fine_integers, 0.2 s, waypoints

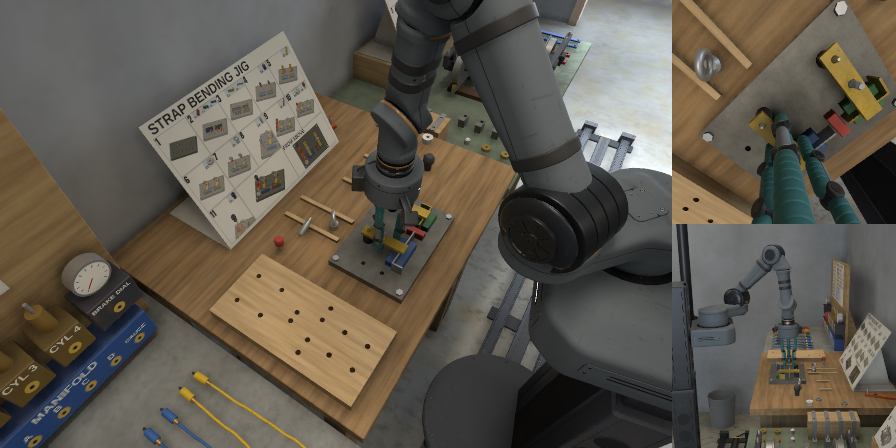R 414 -40 50, 2 -1 -100, -21 -98 1, 33. Base. Camera 298 487 741, 25 -58 -77, -93 -37 -2
41394,-4016,5045,31158,-3259,292,3283,0,0,0

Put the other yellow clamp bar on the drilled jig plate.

41792,-3906,4796,31147,-3263,359,2318,2,5,1
